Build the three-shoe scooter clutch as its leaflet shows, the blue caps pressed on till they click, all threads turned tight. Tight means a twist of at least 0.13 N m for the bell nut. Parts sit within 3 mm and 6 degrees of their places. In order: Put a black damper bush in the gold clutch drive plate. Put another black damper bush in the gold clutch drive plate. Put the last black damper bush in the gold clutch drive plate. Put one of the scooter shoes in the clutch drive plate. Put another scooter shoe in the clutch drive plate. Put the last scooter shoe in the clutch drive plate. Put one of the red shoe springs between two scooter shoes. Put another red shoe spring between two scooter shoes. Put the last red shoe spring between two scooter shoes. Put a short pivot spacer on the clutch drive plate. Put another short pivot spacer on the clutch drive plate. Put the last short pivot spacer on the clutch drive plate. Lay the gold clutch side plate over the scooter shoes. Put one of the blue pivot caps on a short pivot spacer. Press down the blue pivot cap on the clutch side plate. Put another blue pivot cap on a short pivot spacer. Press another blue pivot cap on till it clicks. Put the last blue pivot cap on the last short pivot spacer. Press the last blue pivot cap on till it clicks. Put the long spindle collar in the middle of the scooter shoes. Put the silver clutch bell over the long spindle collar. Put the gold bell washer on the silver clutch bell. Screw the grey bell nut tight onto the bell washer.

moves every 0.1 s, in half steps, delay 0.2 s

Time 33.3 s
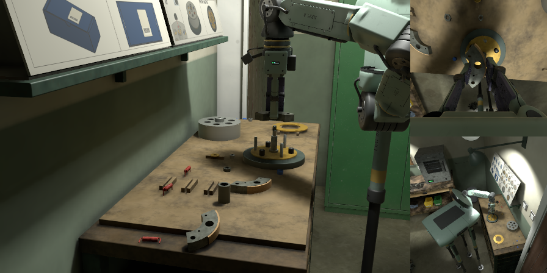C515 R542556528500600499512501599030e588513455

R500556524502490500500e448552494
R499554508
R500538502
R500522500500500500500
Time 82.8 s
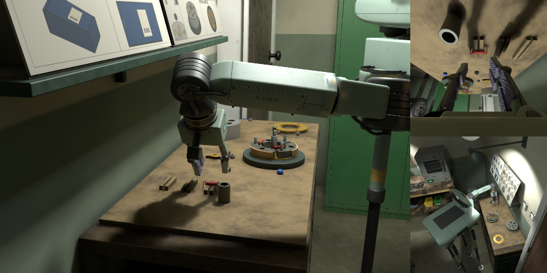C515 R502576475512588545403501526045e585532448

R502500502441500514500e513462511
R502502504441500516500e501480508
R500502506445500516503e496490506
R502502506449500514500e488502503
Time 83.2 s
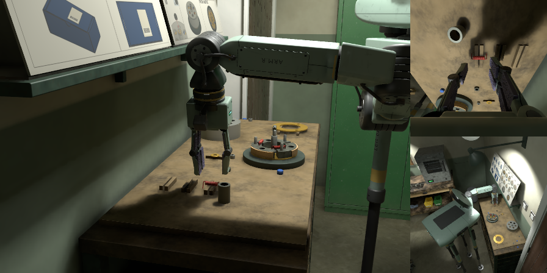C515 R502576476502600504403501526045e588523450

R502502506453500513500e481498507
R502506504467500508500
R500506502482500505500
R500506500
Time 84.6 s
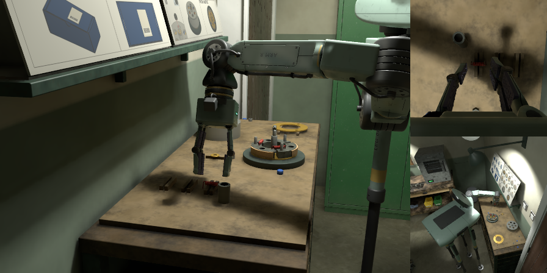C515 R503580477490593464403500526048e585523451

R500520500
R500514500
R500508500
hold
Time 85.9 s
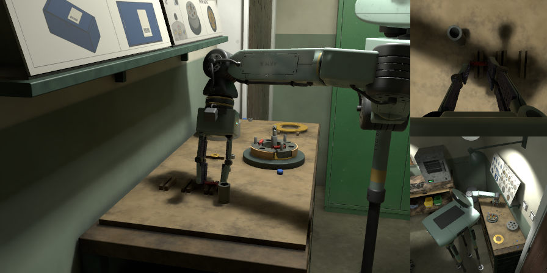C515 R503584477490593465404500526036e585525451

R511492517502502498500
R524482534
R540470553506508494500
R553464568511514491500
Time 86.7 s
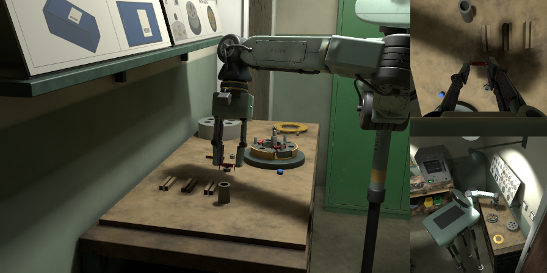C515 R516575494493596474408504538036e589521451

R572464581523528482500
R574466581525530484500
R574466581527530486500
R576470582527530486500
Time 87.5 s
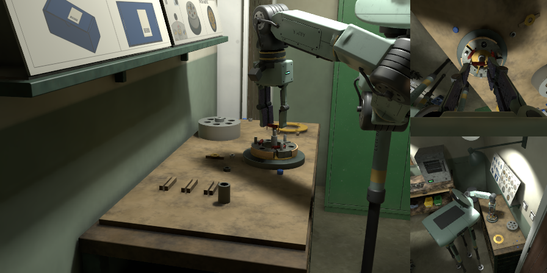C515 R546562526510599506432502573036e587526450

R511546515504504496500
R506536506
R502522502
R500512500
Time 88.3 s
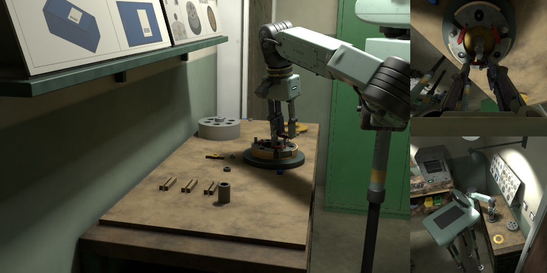C515 R551572532514598511436500577036e585531448

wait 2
R500502500
R500504502500502500500
R500506502
R500508502
R502510500
R500510500
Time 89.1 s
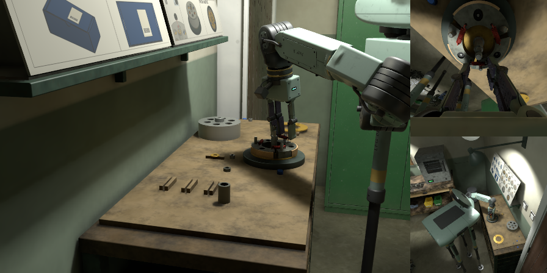C515 R551573532514598511437500577036e585532448

R500508500
hold
hold
R500500500
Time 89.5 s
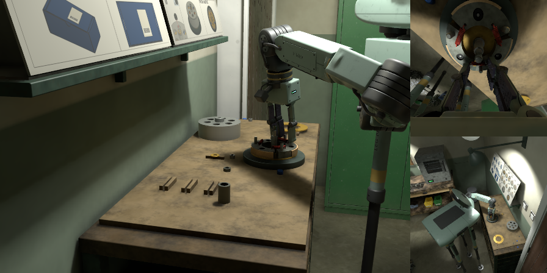C515 R551575532514598511437500577036e585532448

hold
R500500500500500500510
R500500500500500500506
hold
hold
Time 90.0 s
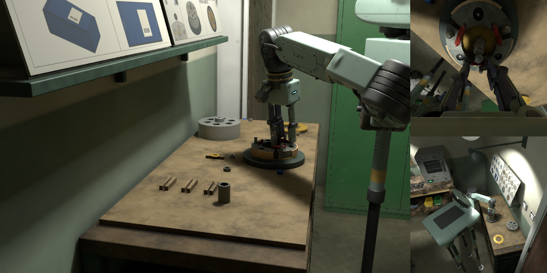C515 R551575532514598511437500577042e585532448

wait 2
R486486493500504502500
R469474482498510504494
R446470468495520508500
R427476457493530512491e483496507
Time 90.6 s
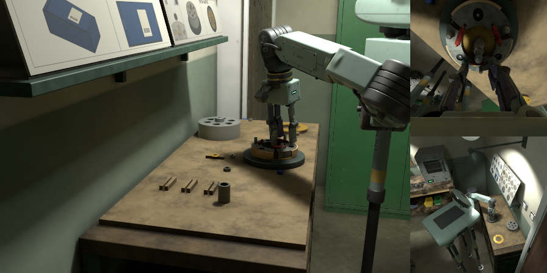C515 R549573531513599511438500579041e584532448

R413484452491536515500e491480509
R409494453491540517494e495472512
R420512472493534516500
R434530495495524512500
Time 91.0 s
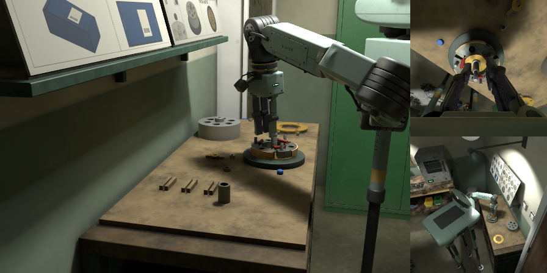C515 R534569522506600504457499590029e582529450

R450546523
R465550542498504504500
R475540542
R484524531
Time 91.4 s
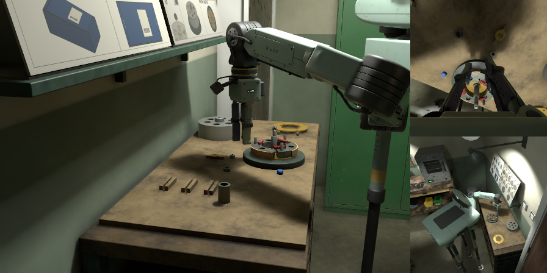C515 R521575523501600501470500595027e573531453

R491512517
R495502508
hold
R500500502
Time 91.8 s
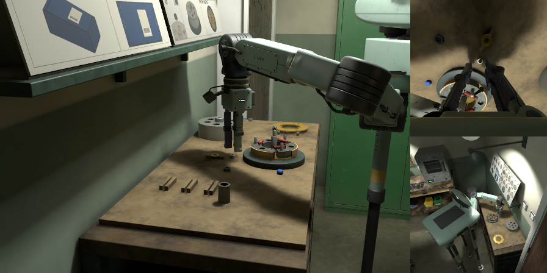C515 R518580529500600500470500596027e569531455

hold
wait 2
R500506500
R500512502
R502518502
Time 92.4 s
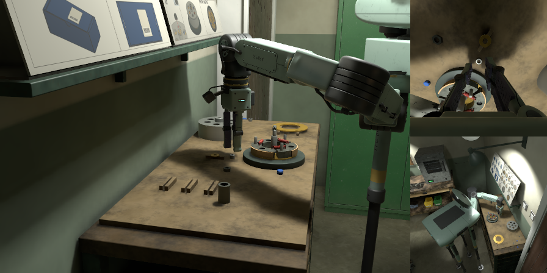C515 R518580529500600500470500595027e569531455

R502520502
R500516500
R500512500
R500508500
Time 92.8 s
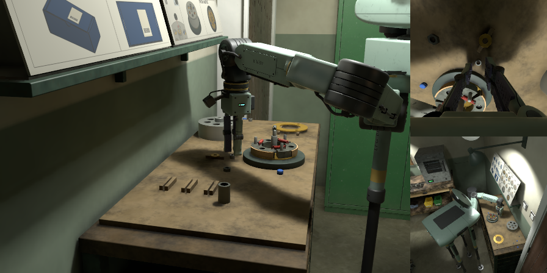C515 R518584529500600500470500595027e569533455

hold
hold
R500498500500500500480
hold
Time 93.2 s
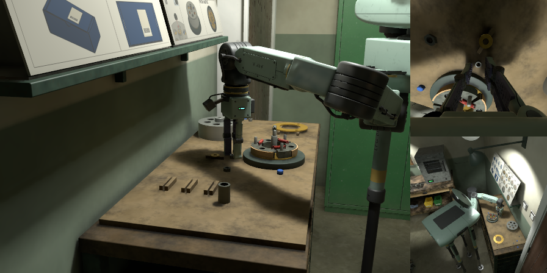C515 R518585529500600500470500595027e569533455

R500500500
hold
hold
hold
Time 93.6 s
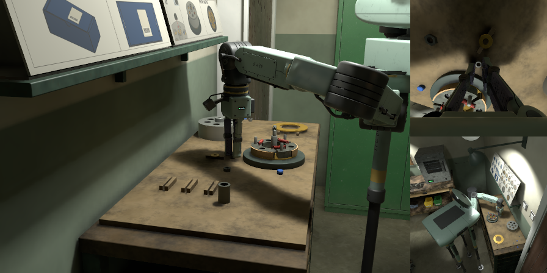C515 R518585529500600500470500595013e569533455

hold
hold
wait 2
R500480500
R502458500
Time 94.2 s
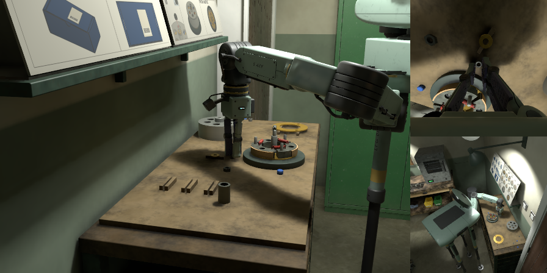C515 R518585529500600500470500595013e569533455

R514440503
R530436504
R554438508e522474500
R577446512
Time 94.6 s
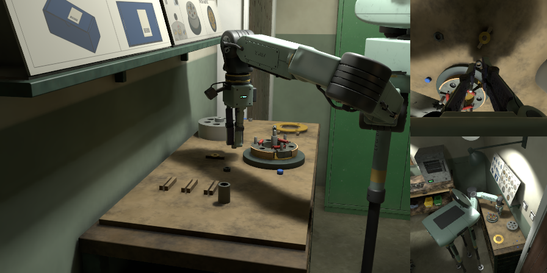C515 R521574530499600500470500596013e571528456

R593456515
R597460515
R593468515
R587480514
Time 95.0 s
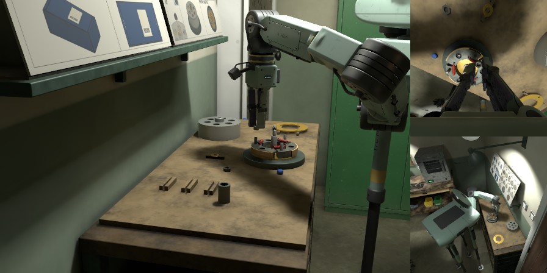C515 R538564533499600500470500596013e579523454

R565504511
R542528507e509514491
R520538503
R506532500
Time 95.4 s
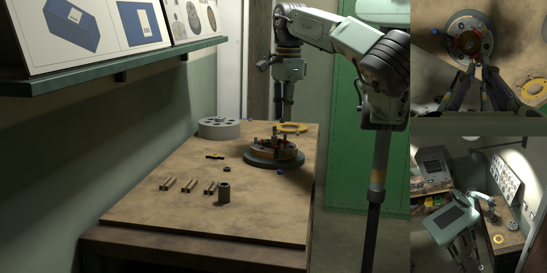C515 R552564535499600500470500595013e584522452

R500520500
R500510500
hold
hold
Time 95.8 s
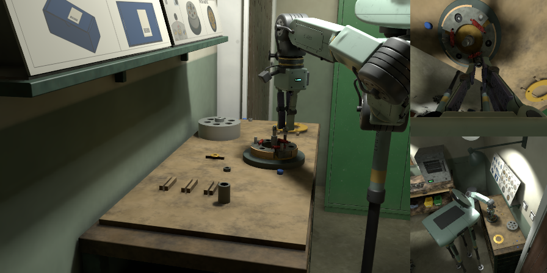C515 R553569535500600500470500596013e584524451

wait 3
R500502500
R500504500
R500508500
R500512500
R500516500
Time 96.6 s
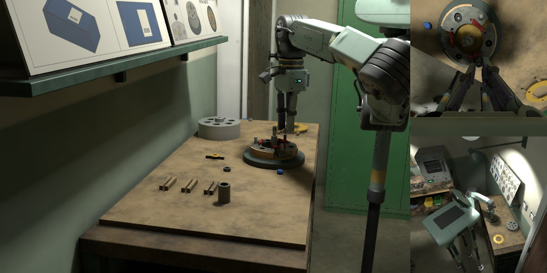C515 R553569535500600500470500595013e584524451

R500518500
R500518500
R500514500
hold
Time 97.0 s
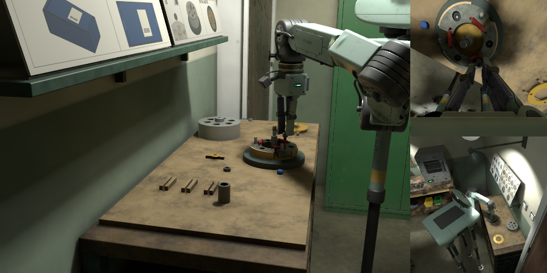C515 R553573535500600500470500595013e584525451

hold
R500500500
hold
R500500500500500500510
R500500500500500500507
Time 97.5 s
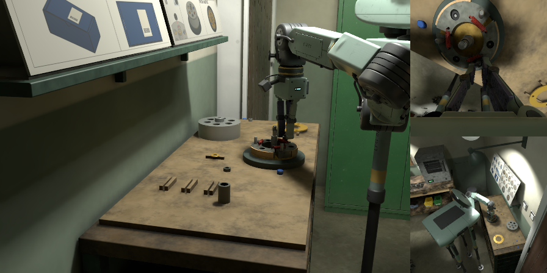C515 R553574535500600500470500595013e584526451

hold
hold
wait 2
R500482502
R497466508
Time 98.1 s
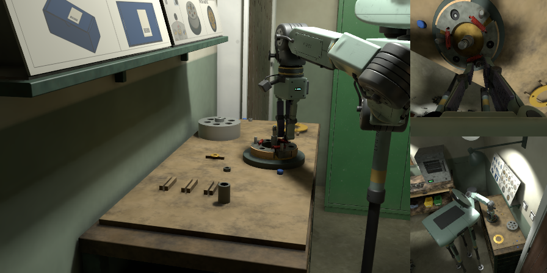C515 R553574535500600500470500595020e584526451

R494462528
R490470551e451464539
R486486579e410478554
R483502599500500500503e381494572
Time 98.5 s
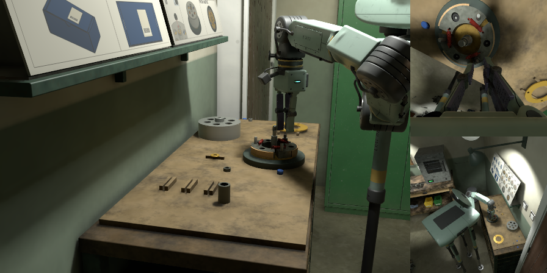C515 R552568538500600500470500595020e579520455

R482512607500500500503e372510585
R482514611e379512596
R482512609e393518601
R480512609e408516604
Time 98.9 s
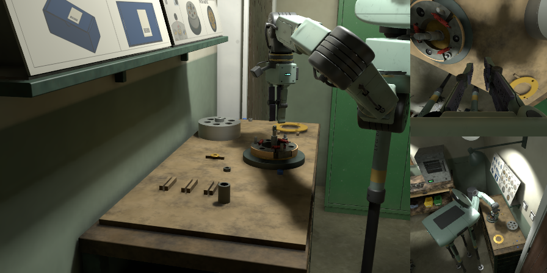C515 R549568559500600499470501595023e554520473

R480514609e431502603
R480514609e440504604
R482514607e450506605
R480514607502500500503e463502604
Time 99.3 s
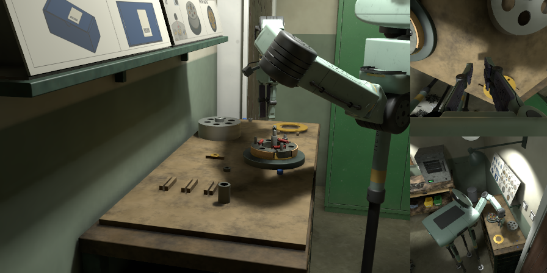C515 R545571582500600499470501595023e538521496

R480512611e462516608
R480512609e464532608
R480514609e474528606
R478516609e488514605
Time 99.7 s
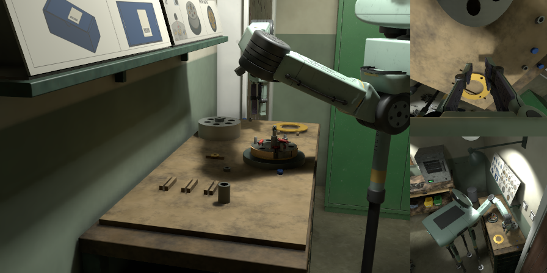C515 R542573604501600499470501595026e530524519

R481516599e495512592
R484520585e500512578
R488520557
R492518533
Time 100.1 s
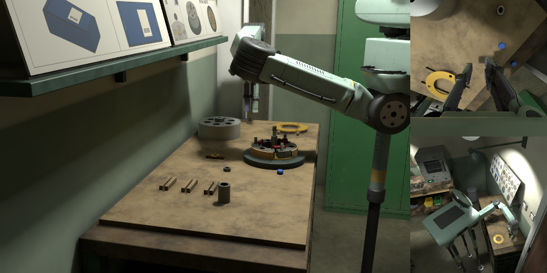C515 R538576626501600499470501595026e529527539

R495512514
R498508504
hold
hold
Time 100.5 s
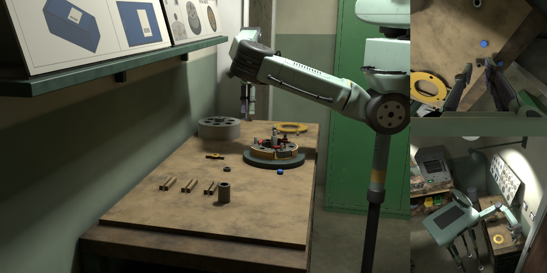C515 R537580632500600500470500595026e529529543

R498500498
hold
hold
hold
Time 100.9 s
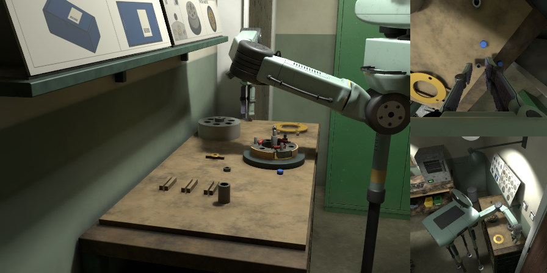C515 R537580632500600500470500595026e529529543

R500506500
R500514500
R500520500
R500520500
R500516500
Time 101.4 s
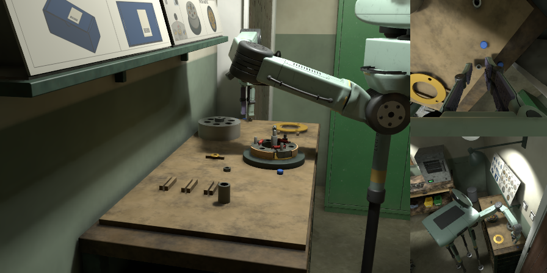C515 R537582632500600500470500595026e528530542

R500512500
hold
hold
R500500500500500500481
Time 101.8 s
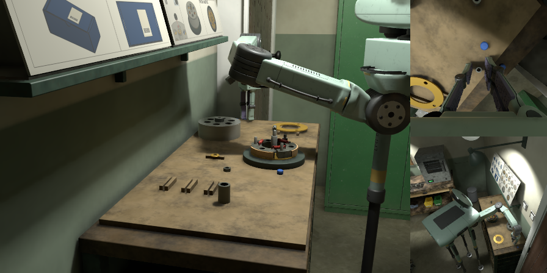C515 R537585632500600500470500595026e528531542

hold
hold
hold
hold
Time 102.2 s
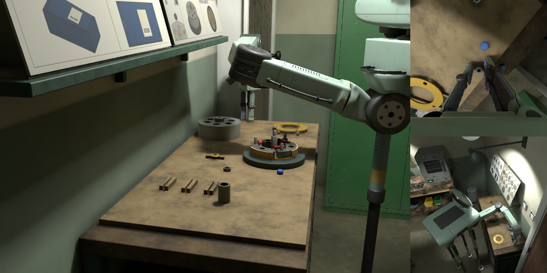C515 R537585632500600500470500595015e528531542

hold
hold
hold
R499482490
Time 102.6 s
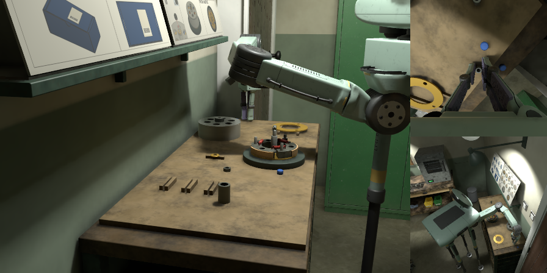C515 R537585632500600500470500595012e528531542

R500466476
R498458450500504500500
R497464426500506500500
R493472405500508500500
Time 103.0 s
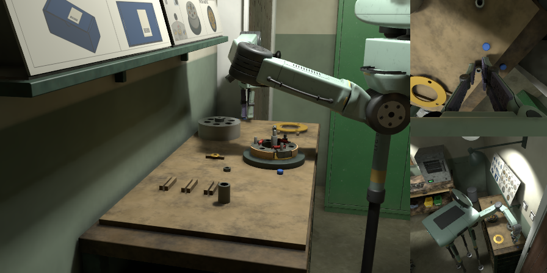C515 R537580629500600500470500596012e528528537

R494482391498510500500e503504398
R492488385498510498500
R492490387498510498500
R492490385498510500500
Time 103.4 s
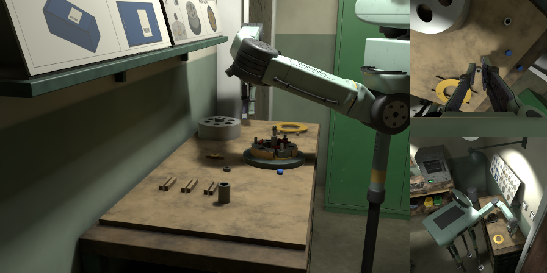C515 R535575608499600501477499597012e529528516

R494490381498510500500
R494490385498510498500e533524396
R492488387498510498500e547510397
R492488387498510500500e564494396
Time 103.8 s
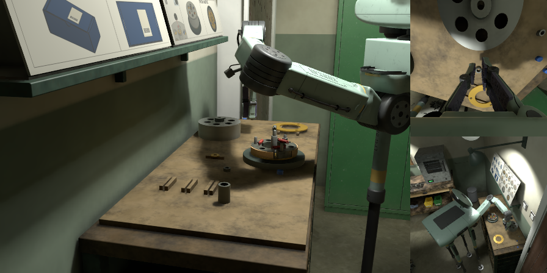C515 R534573584499600501483499599012e535531493

R494488385498510500500e571494401
R494490383498510500500e583492402
R492490389498510498500e582496414
R495490405498508498500e581488430
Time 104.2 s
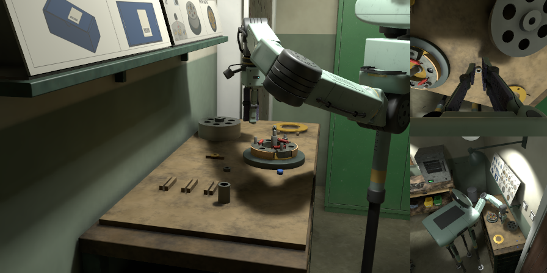C515 R532570561500600501491499600012e550530471

R493492423500506500500e568492449
R496496446e546498467
R497498460
R498498470
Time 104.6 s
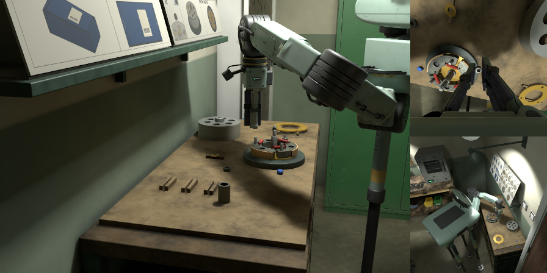C515 R531569542500600501496499600012e564529459

R498498472
R498498472498500500500e523496488
R498498472e527490488
R498498474e531484488
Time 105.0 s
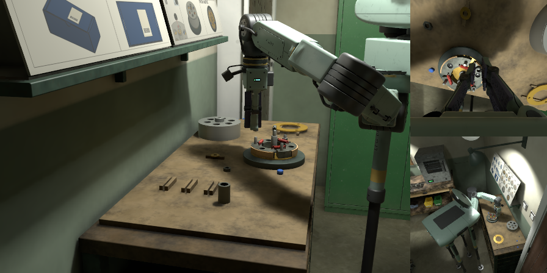C515 R530568535500600501496499600012e569531456

R500498476e529488488
R499502482e521494491
R499504488
R498506494
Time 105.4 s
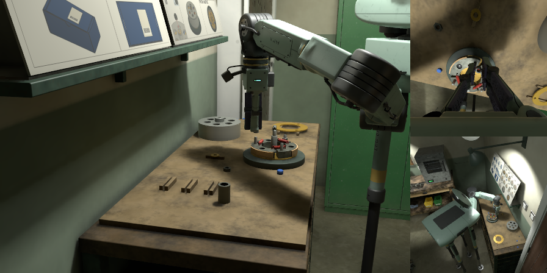C515 R530568530500600500496500600012e574528454

R500504498
hold
hold
hold
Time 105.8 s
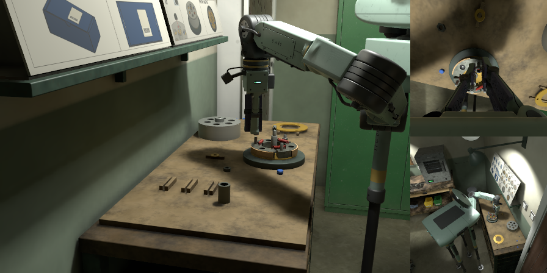C515 R530569529500600500496500600012e575529453

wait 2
R498502500
R498504500
R498506500
R500510500
R500516500
